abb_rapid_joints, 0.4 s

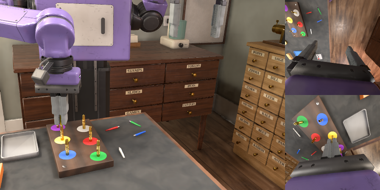R joints 96 27 83 87 -52 -104 -80, 536 -77 878, 0 0 -100, -14 -99 0, 4. L joints 155 6 8 76 20 -96 36, 550 238 1091, 0 0 -100, 0 100 0, 94. Torso joints 665. Camera 1166 -35 1179, -91 23 -36, 22 97 5
T_ROB_R: MoveAbsJ [96.0,26.7,83.2,86.6,-51.6,-104.1,-80.0], vmax, fine, tool0;
T_ROB_R: g_MoveTo 4.3;
T_ROB_L: MoveAbsJ [155.3,5.9,8.2,76.5,20.0,-95.6,35.5], vmax, fine, tool0;
T_ROB_L: g_MoveTo 94.0;
Set_torso [664.7];

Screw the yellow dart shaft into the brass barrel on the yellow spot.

T_ROB_R: MoveAbsJ [104.6,25.0,71.9,86.4,-47.0,-94.8,-24.2], vmax, fine, tool0;
T_ROB_R: g_MoveTo 0.3;
T_ROB_L: MoveAbsJ [155.3,5.9,8.2,76.2,20.1,-95.8,35.6], vmax, fine, tool0;
Set_torso [663.8];
